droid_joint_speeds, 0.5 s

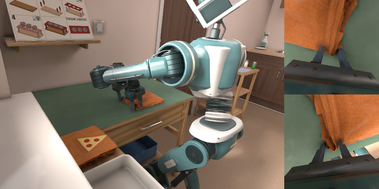R joints 72 -23 -96 65 74 -98 90, 332 157 19, -1 -24 -97, -1 -97 24, 44. L joints 68 41 -81 92 82 -75 -133, 483 150 19, -1 -23 -97, 3 97 -23, 44. Torso joints 351. Base. Camera -417 781 516, 69 -60 -39, -63 -77 7

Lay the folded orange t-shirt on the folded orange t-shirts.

[0.00, 0.00, 0.01, -0.01, 0.00, -0.01, 0.01, 0.70, 0.00, 0.00, 0.00, 0.01, 0.00, 0.00, 0.03, 0.69, -0.001, 0.000, 0.000, 0.000]
